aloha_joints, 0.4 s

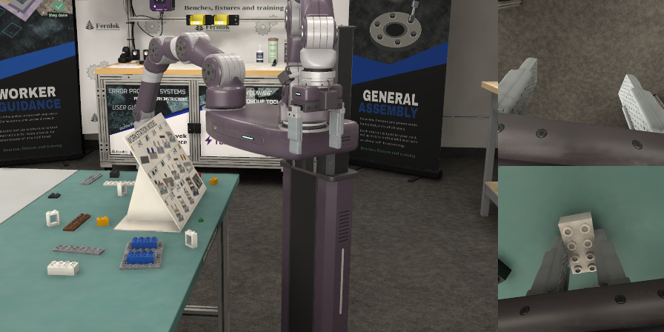R joints 84 67 15 71 0 26 -119, 112 -648 779, 0 -1 -100, -58 81 -1, 30. L joints 55 -8 26 117 0 45 33, 218 417 1090, 1 1 -100, -100 2 -1, 94. Torso joints 759. Base. Camera 1032 1365 1360, -55 -80 -25, -83 56 0
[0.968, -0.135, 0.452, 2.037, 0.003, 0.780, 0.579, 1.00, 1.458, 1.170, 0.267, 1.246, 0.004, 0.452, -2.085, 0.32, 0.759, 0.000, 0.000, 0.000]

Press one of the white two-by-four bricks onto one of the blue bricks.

[0.969, -0.133, 0.452, 2.035, 0.003, 0.780, 0.578, 1.00, 1.398, 1.021, 0.309, 1.387, 0.002, 0.415, -2.024, 0.00, 0.759, 0.000, 0.000, 0.000]
